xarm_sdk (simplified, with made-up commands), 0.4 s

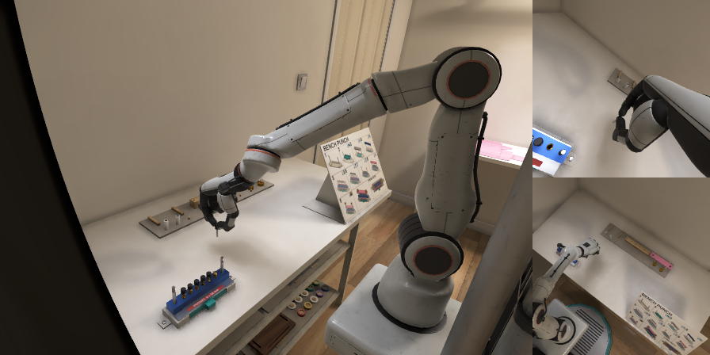R 558 179 901, 2 -1 -100, 100 0 2, 0, tips 24 52 155, 26 79 157, 9 64 89, -14 61 80, -32 60 72. Base. Camera -19 693 1406, 57 -71 -41, -76 -65 7
arm.set_servo_cartesian([557.5, 178.6, 900.8, 179.1, 0.5, 90.2])
arm.set_gripper_position(0)
arm.move_thumb(24.1, 52.4, 155.0)
arm.move_index(26.3, 78.6, 157.2)
arm.move_middle(8.9, 64.2, 88.8)
arm.move_ring(-14.2, 61.0, 79.6)
arm.move_little(-31.6, 59.7, 72.3)
base.move(0.0, 0.0, 0.0)

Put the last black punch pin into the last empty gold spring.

arm.set_servo_cartesian([498.5, 249.4, 901.0, 180.0, -0.1, 90.2])
arm.move_thumb(25.2, 62.4, 150.0)
arm.move_index(27.1, 69.6, 152.1)
arm.move_middle(8.9, 64.2, 89.6)
arm.move_ring(-14.4, 61.2, 79.4)
arm.move_little(-31.1, 59.8, 72.3)
base.move(0.0, -0.1, 0.0)
